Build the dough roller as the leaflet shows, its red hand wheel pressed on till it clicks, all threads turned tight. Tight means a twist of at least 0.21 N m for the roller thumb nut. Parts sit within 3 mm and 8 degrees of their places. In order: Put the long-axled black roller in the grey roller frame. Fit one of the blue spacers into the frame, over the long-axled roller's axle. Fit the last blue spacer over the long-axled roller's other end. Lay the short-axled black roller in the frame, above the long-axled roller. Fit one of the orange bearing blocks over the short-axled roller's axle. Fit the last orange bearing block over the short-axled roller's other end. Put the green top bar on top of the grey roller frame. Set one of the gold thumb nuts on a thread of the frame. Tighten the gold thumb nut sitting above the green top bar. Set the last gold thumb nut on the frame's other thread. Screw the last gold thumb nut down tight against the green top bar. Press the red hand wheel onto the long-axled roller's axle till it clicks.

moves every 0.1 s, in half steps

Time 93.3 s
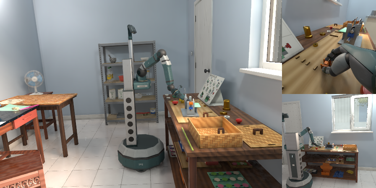C512 R613632741563577508513500401021t515529624i523565625m507565625e554509782

R500466500t500507499i500495499m500496499
R501456498
R500442489501502503500i500496499
R498426476501504503500t501508498
R493418453500508500500
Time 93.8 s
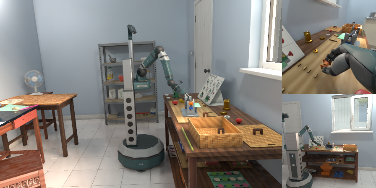C512 R613618739563577508512500401022t515528624i524565625m507565625e548499787

R489418433500510500500
R484420418500512500500
R480424412500514500500
R473430406500514500500
R468440402499516502500
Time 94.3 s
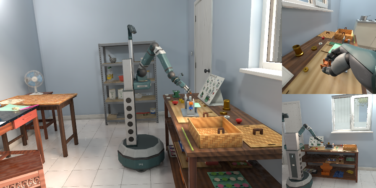C512 R609598718563578501500500400022t515528624i524565625m507565625e537491788

R466454403499514502500
R466470410500514500500
R470492428498512499500
R475508449498508499500
R484518473
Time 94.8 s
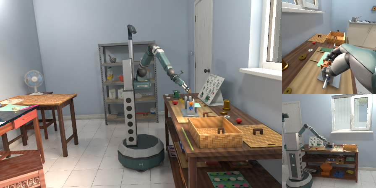C512 R601592697562578494490500401022t515528624i524565625m507565625e533493783

R491518489500502500500
hold
R499504497
hold
R500500500
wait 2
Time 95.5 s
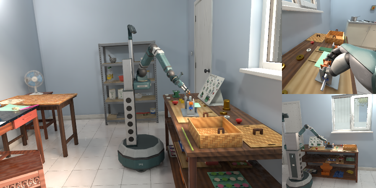C512 R600595696562578493489500401022t515528624i524565625m507565625e533494781

R500508500
R498518499
R498524499501502498500
R499526502
R499524502
